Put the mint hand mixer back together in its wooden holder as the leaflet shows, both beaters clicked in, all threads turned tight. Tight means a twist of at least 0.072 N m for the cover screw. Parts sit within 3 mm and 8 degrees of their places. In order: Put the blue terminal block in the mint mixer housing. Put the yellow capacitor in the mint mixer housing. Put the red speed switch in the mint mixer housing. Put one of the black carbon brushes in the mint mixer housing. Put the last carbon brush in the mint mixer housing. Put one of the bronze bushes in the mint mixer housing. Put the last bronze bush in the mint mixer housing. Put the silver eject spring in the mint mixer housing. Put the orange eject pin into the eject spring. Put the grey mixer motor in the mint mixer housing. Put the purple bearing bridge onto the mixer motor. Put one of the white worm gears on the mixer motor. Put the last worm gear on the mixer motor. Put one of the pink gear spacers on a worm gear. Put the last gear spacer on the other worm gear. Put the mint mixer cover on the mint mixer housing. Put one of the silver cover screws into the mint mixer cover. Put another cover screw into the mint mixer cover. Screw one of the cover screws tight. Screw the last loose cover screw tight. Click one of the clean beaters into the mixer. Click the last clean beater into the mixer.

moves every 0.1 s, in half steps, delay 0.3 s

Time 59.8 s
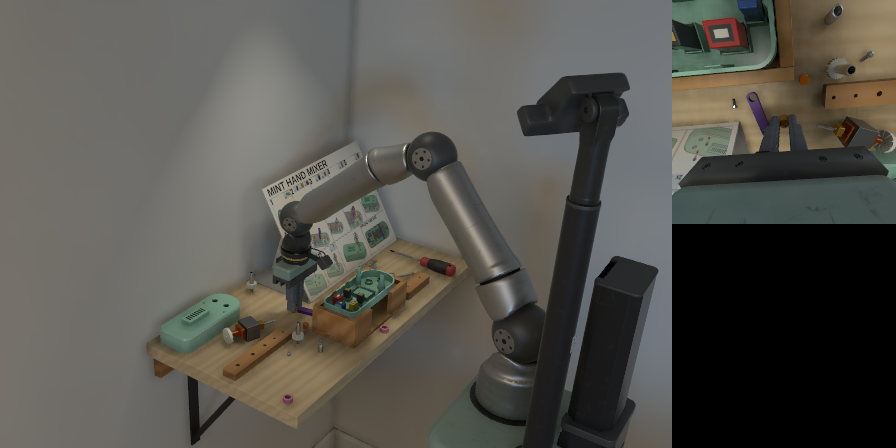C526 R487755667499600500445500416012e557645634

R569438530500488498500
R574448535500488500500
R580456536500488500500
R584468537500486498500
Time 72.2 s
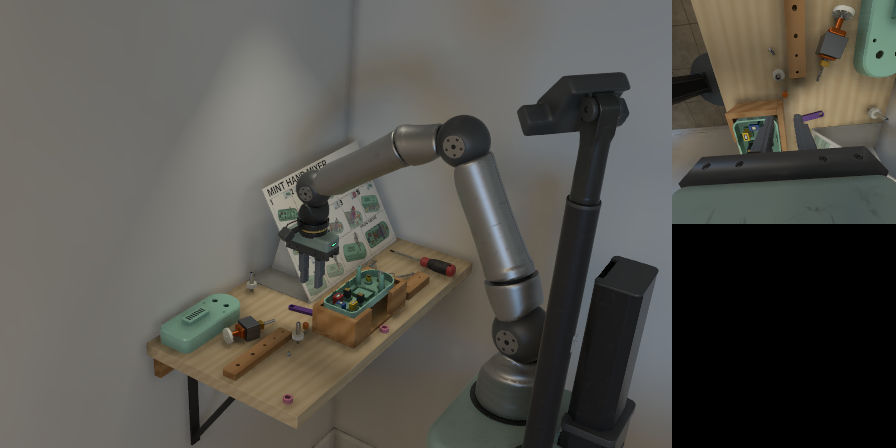C526 R494741653500600500417500556028e562634618

R500536500
R500514500
hold
R500500500
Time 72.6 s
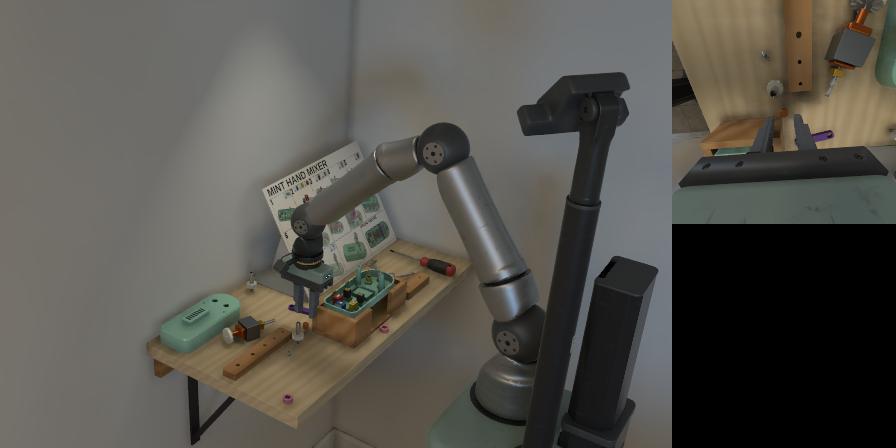C526 R493755652500600500417500556028e556639621

hold
R500508500
R500524500
R500534500
R500530500502498500500
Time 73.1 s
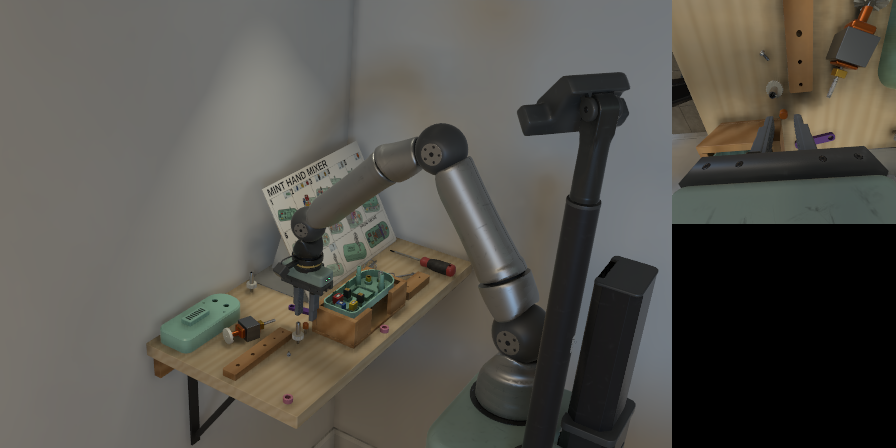C526 R493756652500600500417500556028e555639622

R500520500
R500508500500500500500
hold
hold
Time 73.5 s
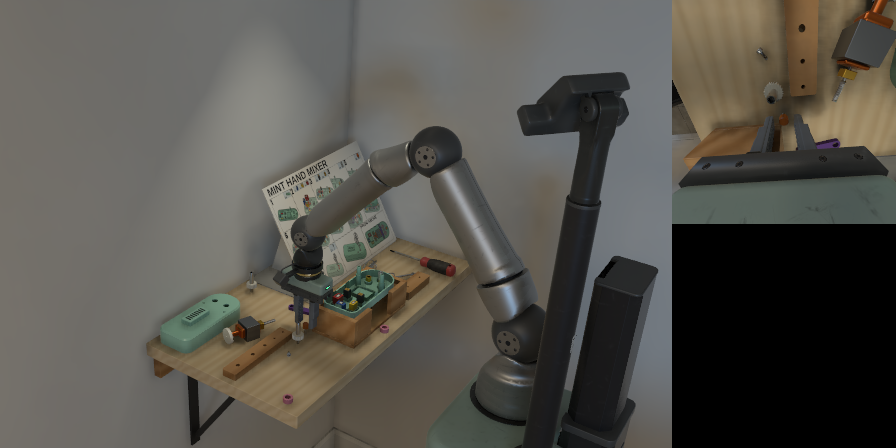C526 R493762652500600500417500555028e552642623

R500500500500500500472
hold
R500500500
hold
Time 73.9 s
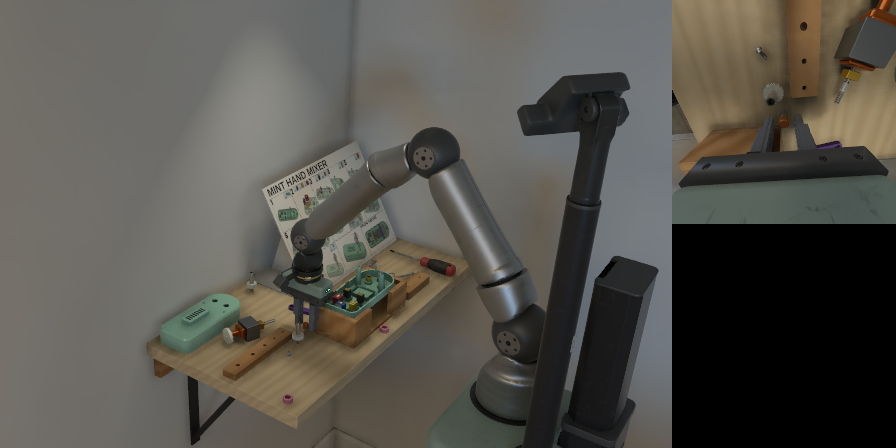C526 R493762652500600500417500556025e552642623

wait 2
R500484500
R500466500
R500452500
R500446500
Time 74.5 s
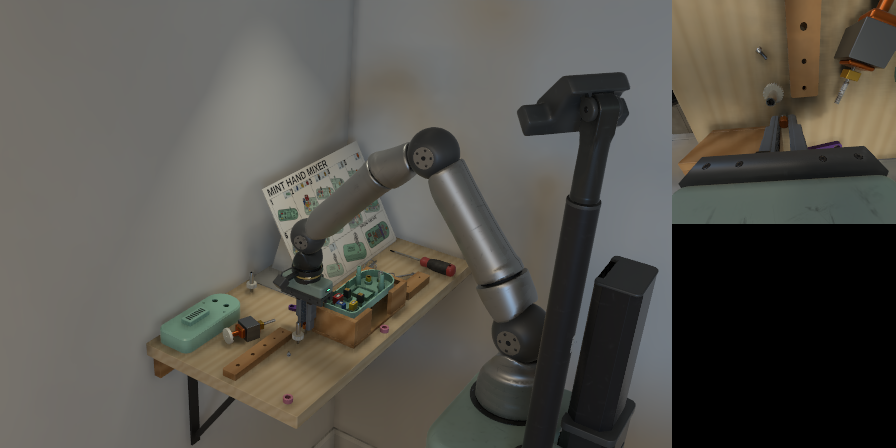C526 R493761652500600500417500556012e553641623

R500440500
R502434502
R510424508500496500500
R522416518500492500500e544476487
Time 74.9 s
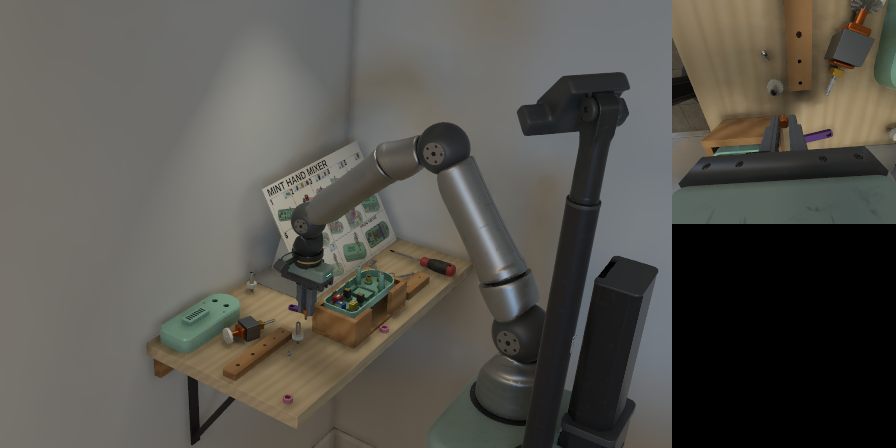C526 R493748652500600500417500556012e558637619

R539422535500486500500
R556438548500482498500
R566460557500478498500
R573478561500474500500
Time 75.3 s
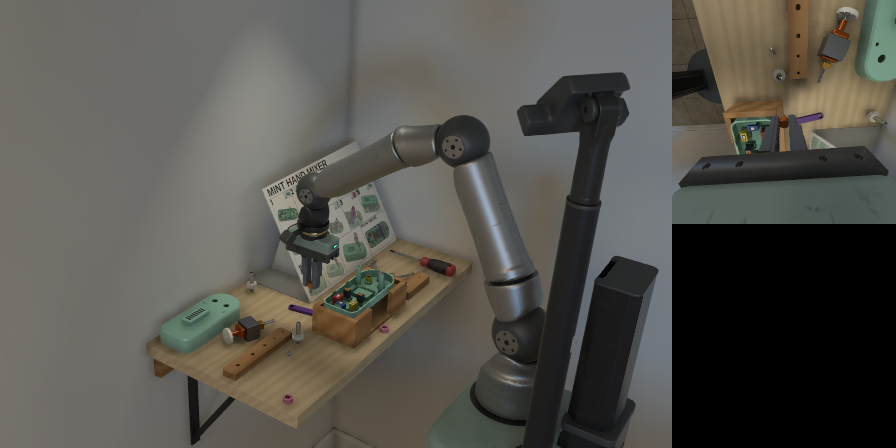C526 R498732657500600501414499550012e567632616

R578494565498474500500
R576504565500474500500
R573516563500474500500
R573524561500474498500
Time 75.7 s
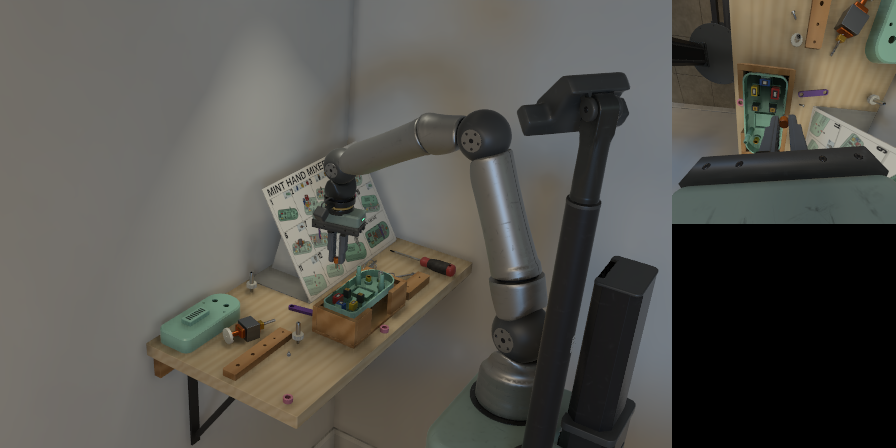C526 R516726672500600500405500531012e575629616

R570532560500476498500
R563536553502480500500
R546536536502486500500
R526530521500490500500
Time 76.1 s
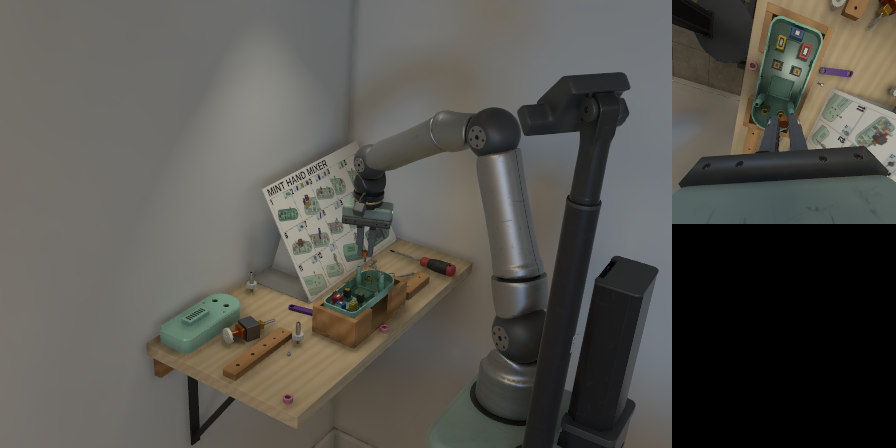C526 R530731683500600499401500515012e579630621

R510518510
hold
hold
hold
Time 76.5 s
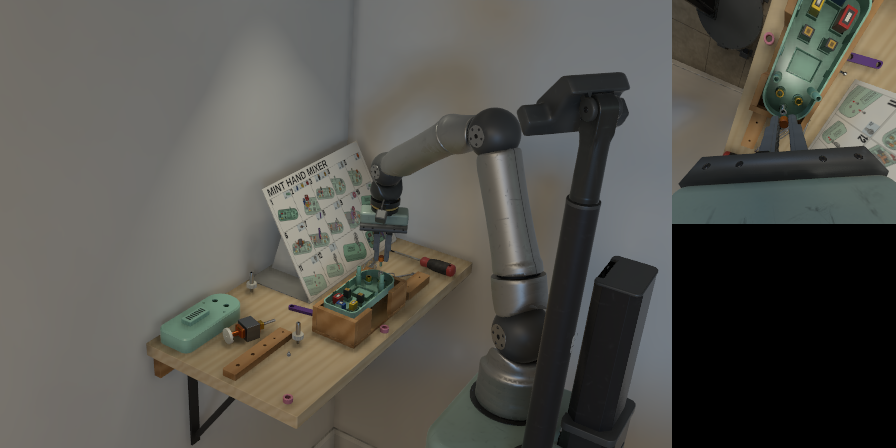C526 R537737689500600500400500507012e580632625

R500508500
R500518500
R498520500502500500500
R498516500
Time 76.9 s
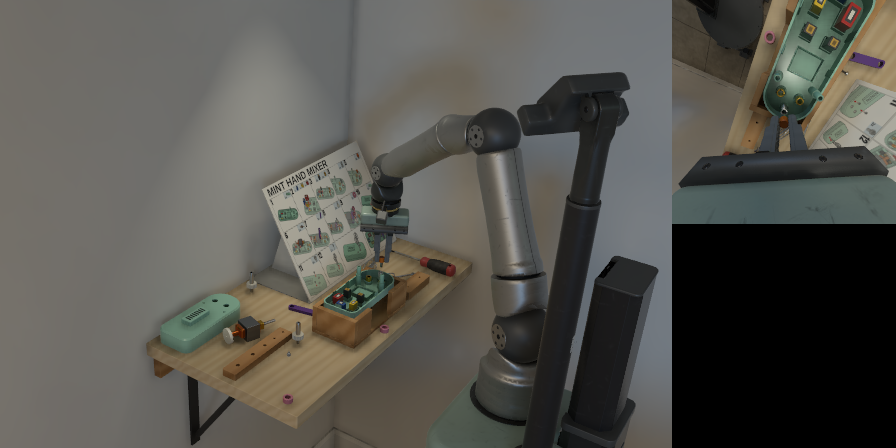C526 R537738689500600500400500507012e580632626

R500514500
R502516500
R500516498
R500514500
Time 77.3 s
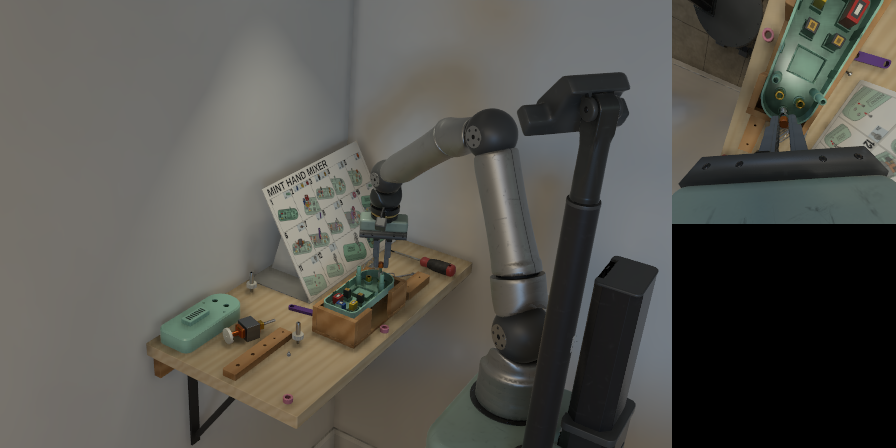C526 R536742689500600501400500507012e579633627

R500508500
hold
hold
R500500500498500500510
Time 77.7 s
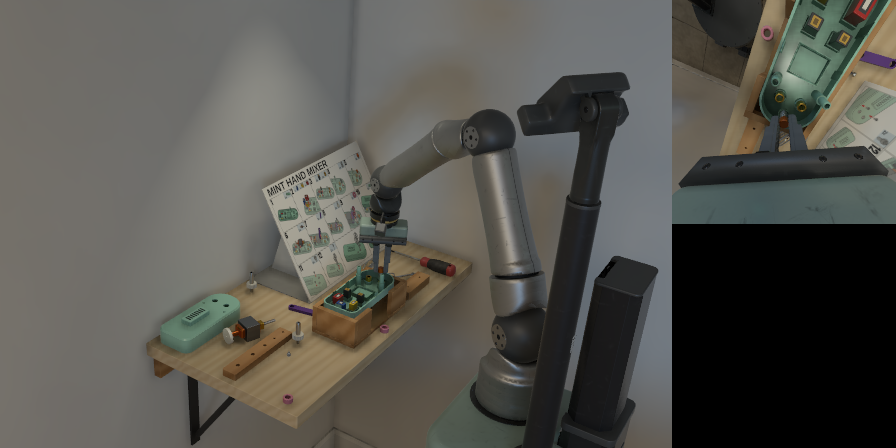C526 R536745689500600501400500507012e579634628

R500500500498500500509
R500500500500500500500
R500500500
R500492500
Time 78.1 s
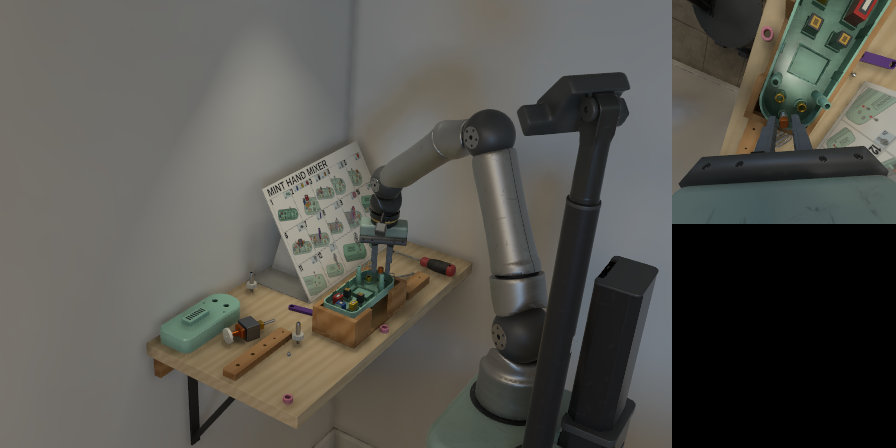C526 R536745689500600500400500507021e579634628

R500476500
R495454497500496500500
R484436491500486500500
R464432482500470500500e512488477
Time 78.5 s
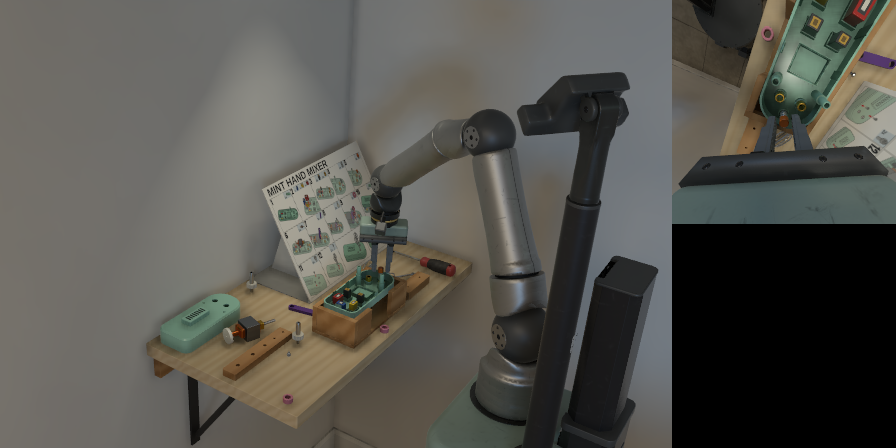C526 R536742689500600500400500507021e579633627

R441444469500448500500
R423462460500434500503
R413480451500426498500
R411494452500424498511
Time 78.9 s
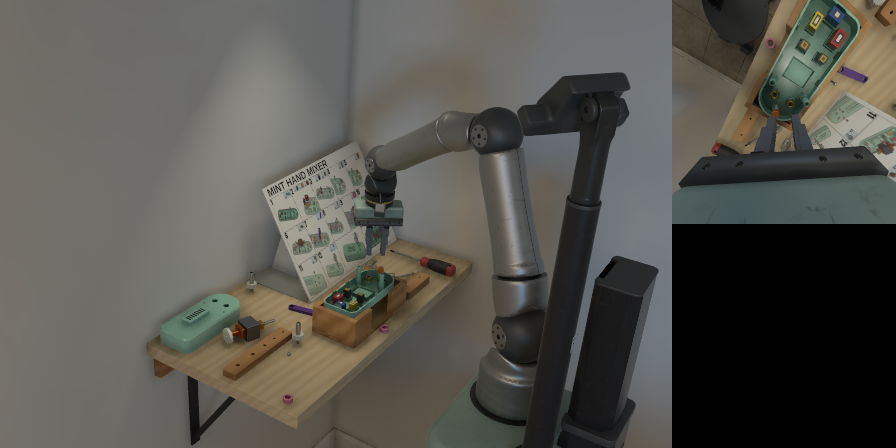C526 R529729685500600500401500483021e581630622

R411502452500424500500
R411510452498424500511
R411516452498424500500
R412522454500424502508
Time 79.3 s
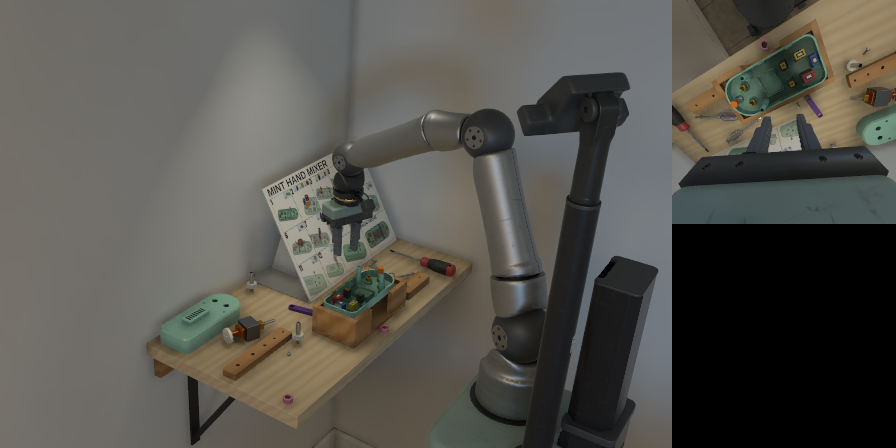C526 R507727673501600501432501427046e575632623

R414526453500426502500
R416530453500428500500
R416536455500428500500e449542532
R420540456500430500500
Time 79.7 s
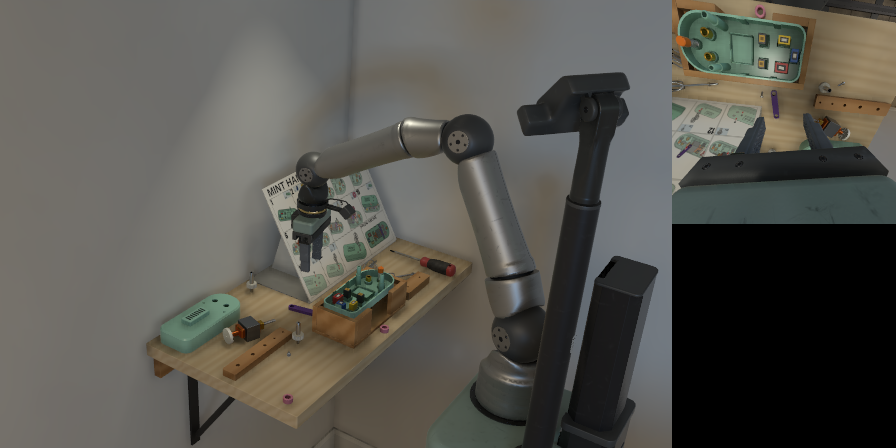C526 R490731664500600500476500403054e566638629

R423546458500432500500
R427554459500438502500
R434562464500444502500
R452560474500458500500
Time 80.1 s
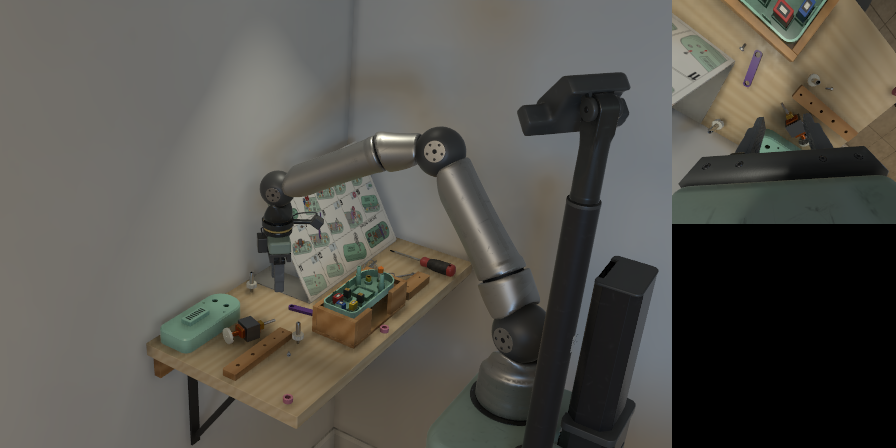C526 R472740654501600500529500404054e554648635

R473550487500478500500
R491530496500492502500
R498512498
hold
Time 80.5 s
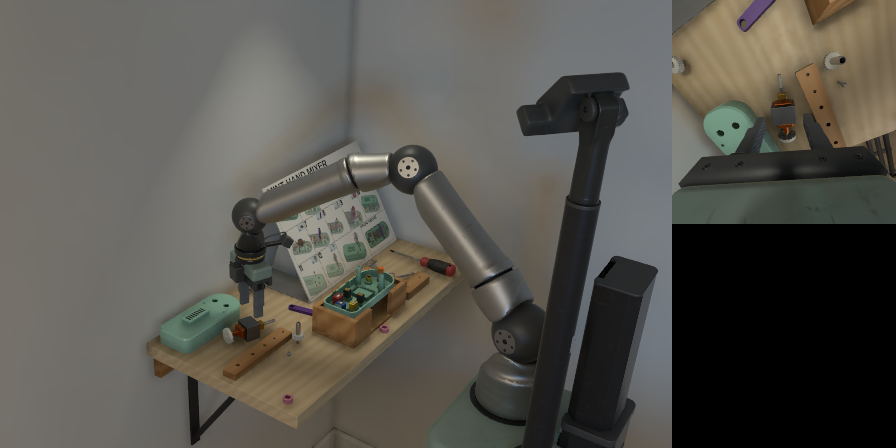C526 R461752648501600500558500418054e543658638

hold
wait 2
R502512500
R502524500
R500532500
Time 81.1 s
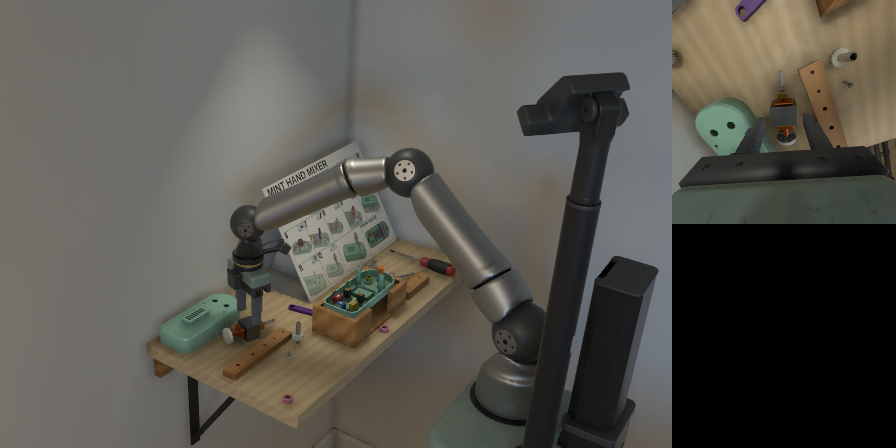C526 R461754648500600500559500419054e543659638

R500534500
R500528500
R500520500
hold
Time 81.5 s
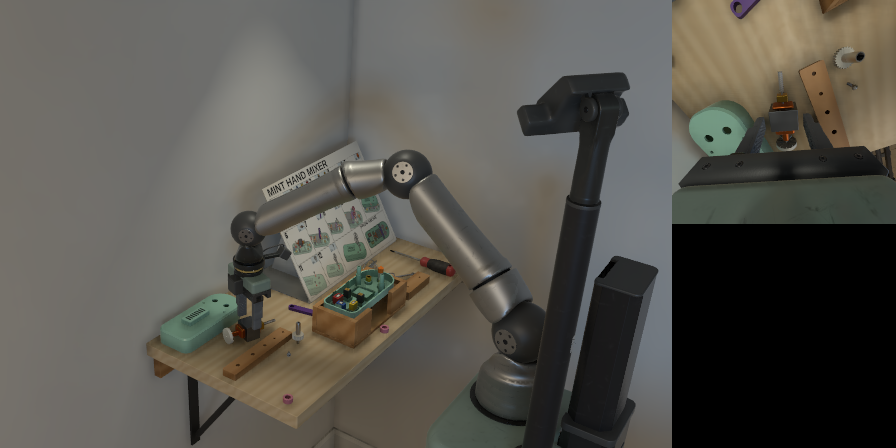C526 R461759648500600500558500419054e541661639

hold
R500500500500500500460
R500500500500500500460
R500500500500500500460
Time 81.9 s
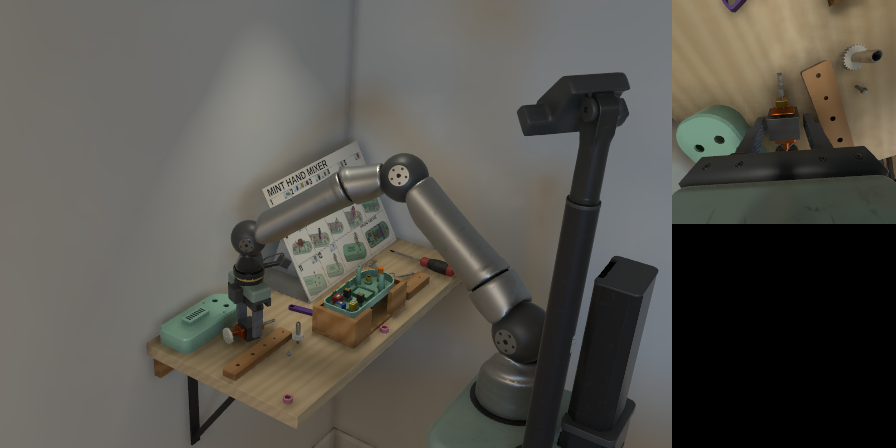C526 R461763648500600500559500419054e541662639

hold
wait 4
R500482500
R502462502
R518440507500498500500
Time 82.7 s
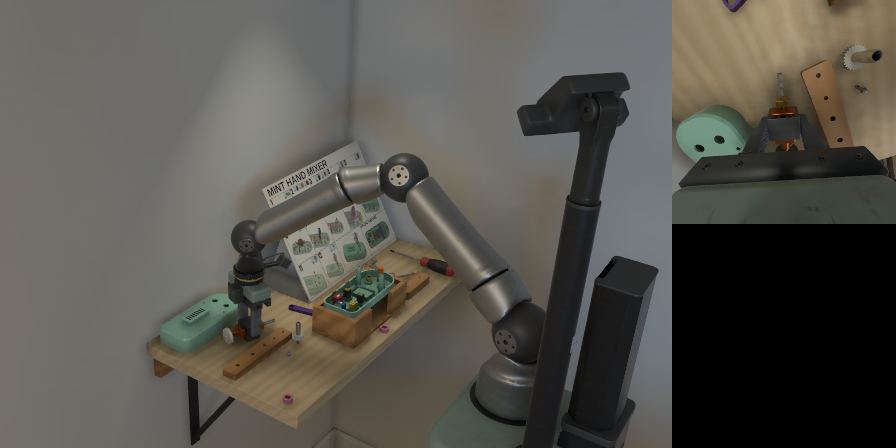C526 R461763648500600500559500419041e541662639

R537426513500494500500
R557426522498492500500e564452504
R570436527498490500500e572452505
R579448532500488500500e573452500
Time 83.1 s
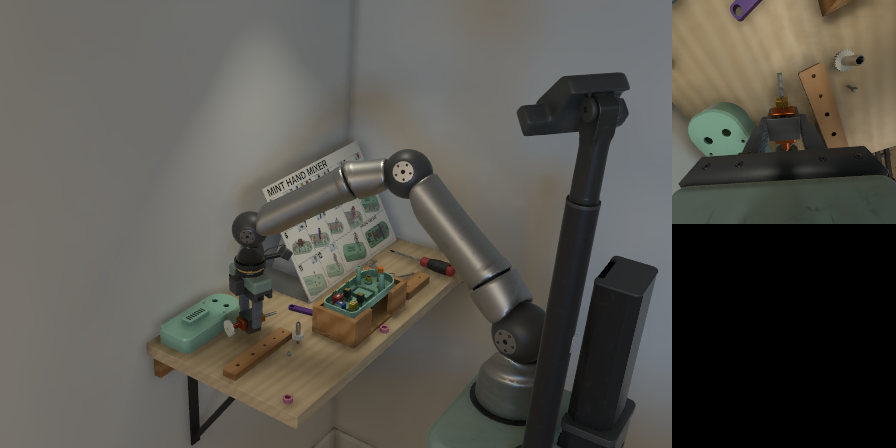C526 R464754649500600500560500420041e547655638

R583454531500486500500
R588462532500484500500
R590470534500486498500
R590474534500486498500
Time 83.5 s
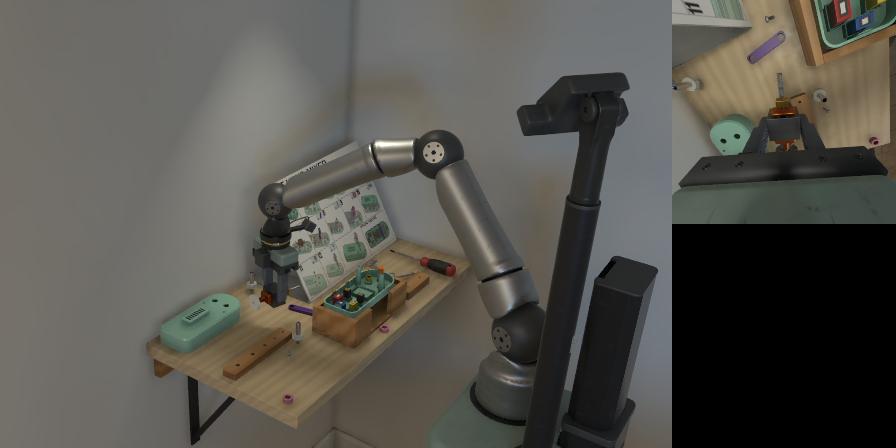C526 R482739656499600500567500426041e563645638

R590480536500486500500
R592486535500486500500
R592492535500484500500
R588502534500486500500
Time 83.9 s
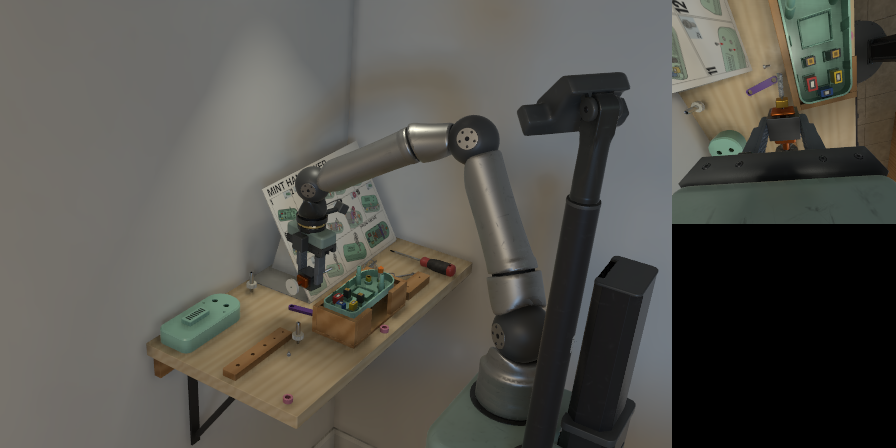C526 R499734663500600500574500433041e579637634

R581514529500488500500
R555522520500490498500
R529526511
R511516504
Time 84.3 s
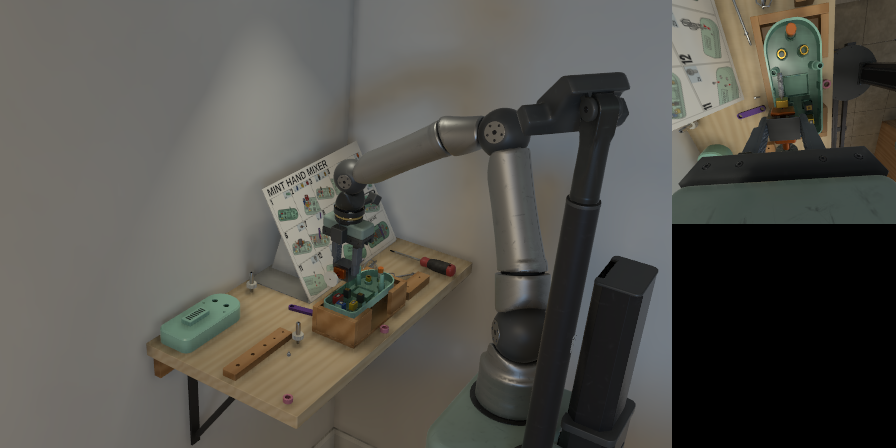C526 R519734670500600500581500441041e590633630

R504504501
hold
hold
R500510500500500502500
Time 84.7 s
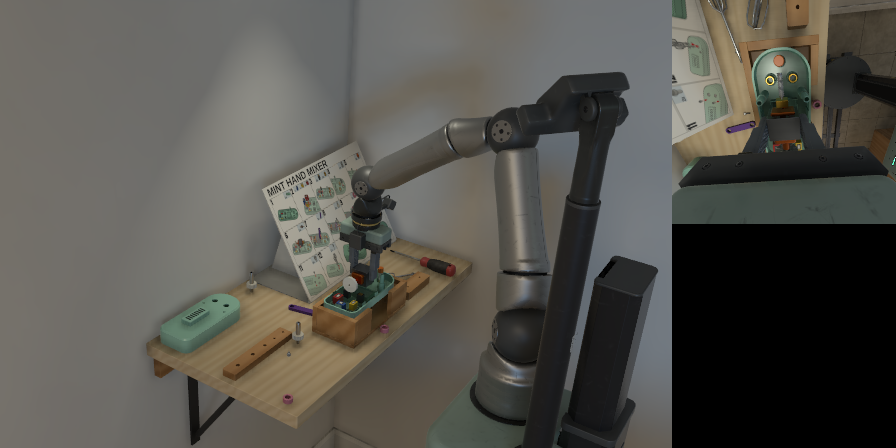C526 R525739672500600500583500444041e591633631

R500524498
R500528500498500502500
R500522500
R502518500
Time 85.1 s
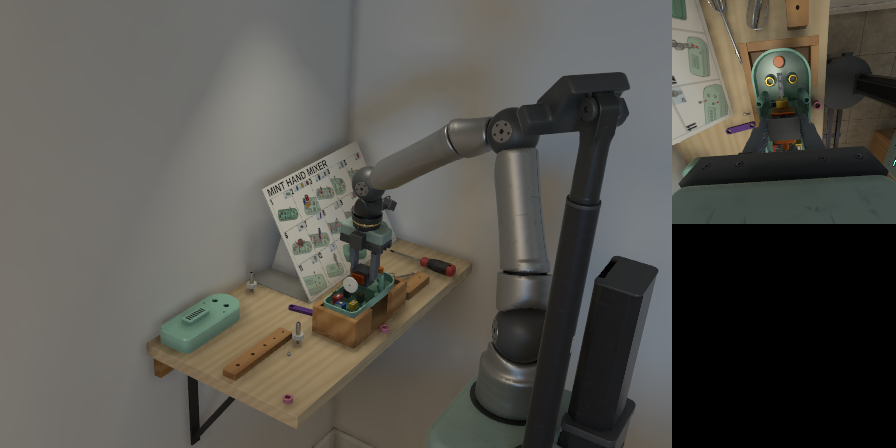C526 R525741672500600500583500444041e591634633

R500514498e503508514
R500512500e502508512
R500514500
R500518500
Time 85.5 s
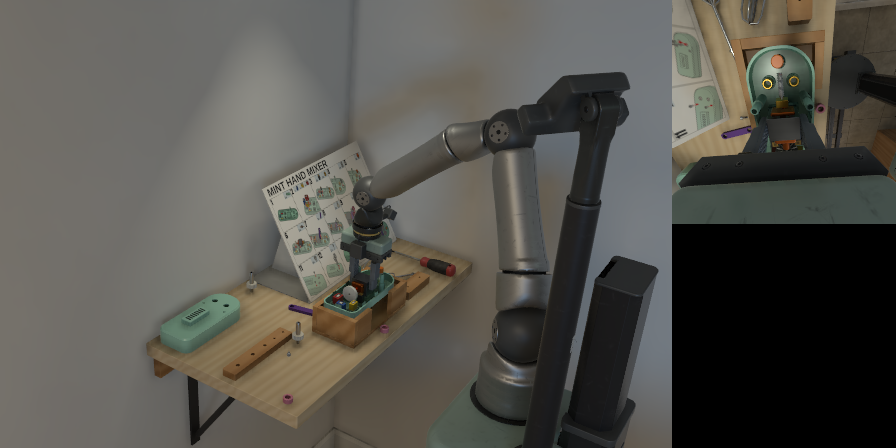C526 R525746672499600499583500444041e590636636

R500524500
hold
hold
R500512500
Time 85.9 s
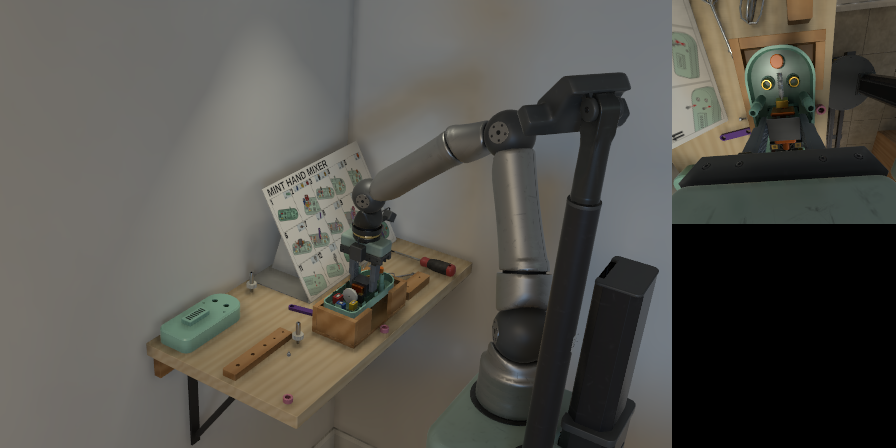C526 R525746672500600500583500444041e590636636

R500504500498500502510
R500502500498500502507
R500496500
R500480500
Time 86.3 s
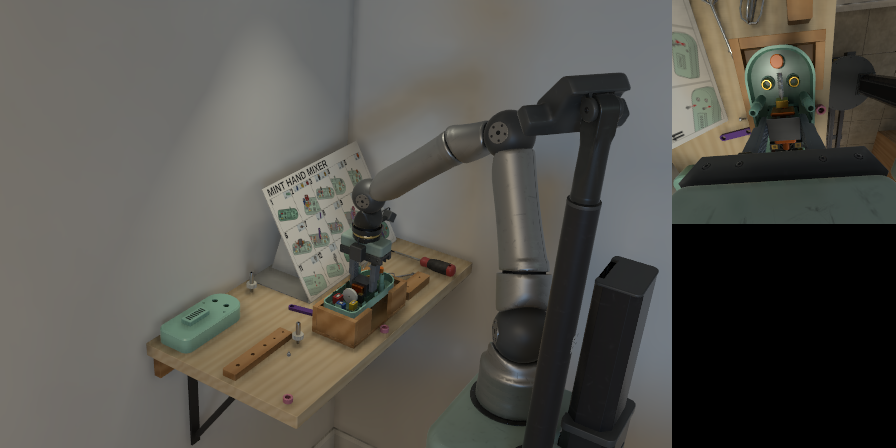C526 R525747672499600500583500444052e590636636

R498464500
R498448500500502500500
R492438500500512500500
R473440499500540498500
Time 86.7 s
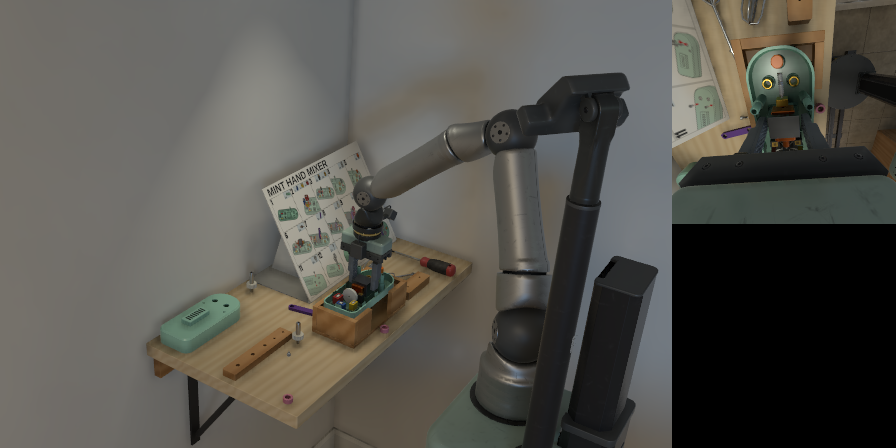C526 R525743672499600500583501444048e591635634

R455450498500568498485
R445474500500582498500
R443498499500586500478
R441524499500586500500
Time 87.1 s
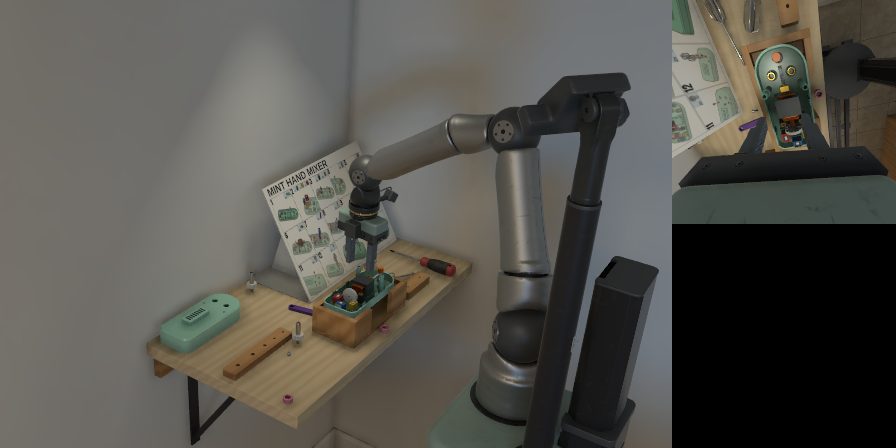C526 R520730672499600500563500423047e589632628

R443542499500586500500
R447564500500580500500e447532533
R453582501500570500500
R467592500500550500500
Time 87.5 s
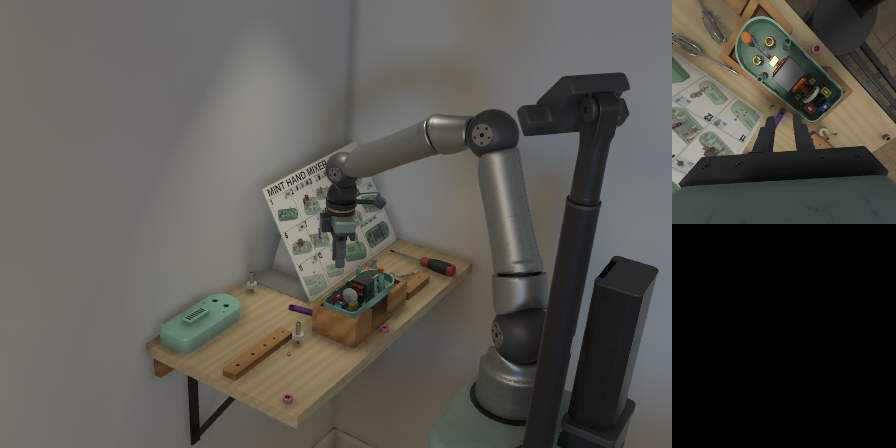C526 R507734672500600500503500400025e577635631

R479590498500532500500
R492572500500516500500
R498548500500506500500
R500524500
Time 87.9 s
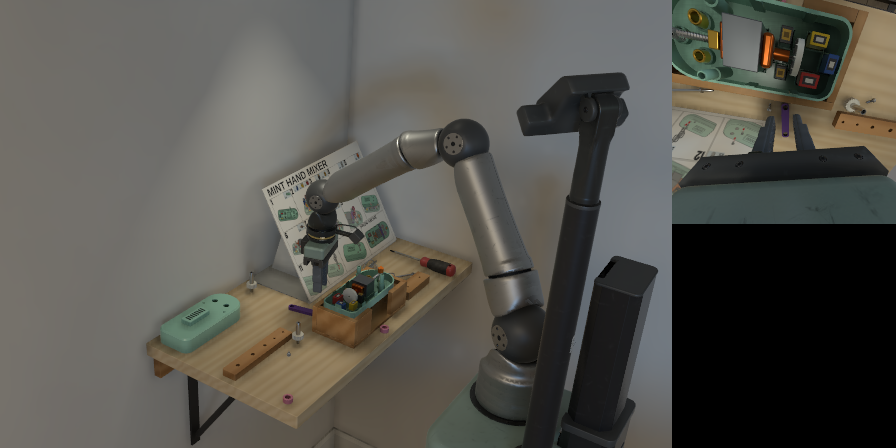C526 R499753672500600500464500407025e566644638

hold
hold
hold
R500516498500500502500
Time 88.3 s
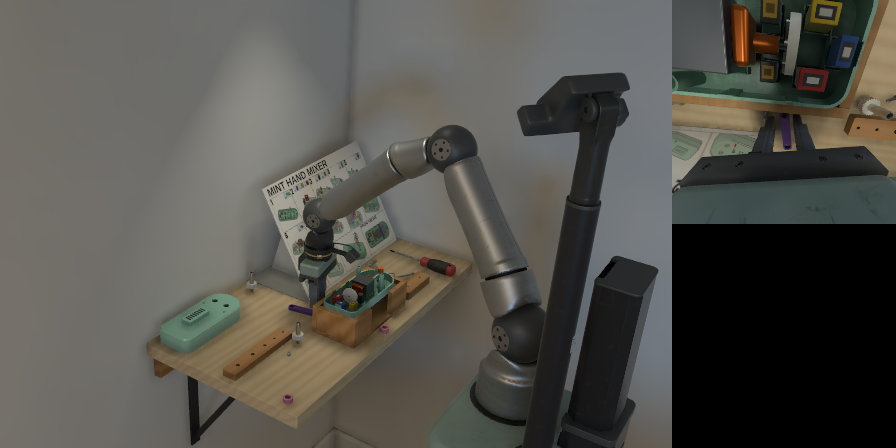C526 R499760672500600500461500408025e564646640

R502532498
R502534498
R500524500
R500514500502500500500
hold
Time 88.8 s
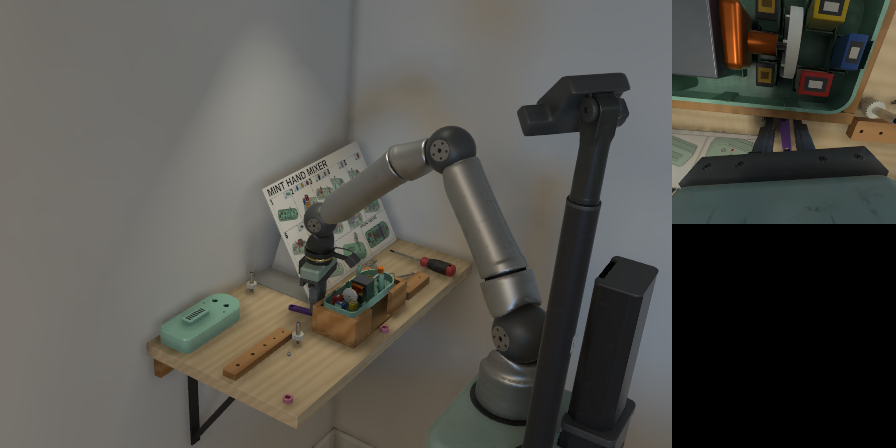C526 R499764672500600500461500408025e562648642

hold
R500500500500500500475
R500500500
hold
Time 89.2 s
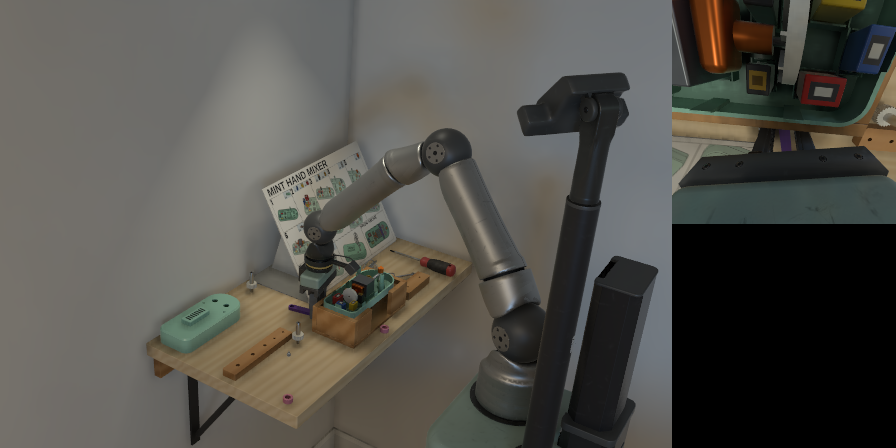C526 R499766672500600501461500408025e561649642

hold
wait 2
R500484500
R500464500
R502444502
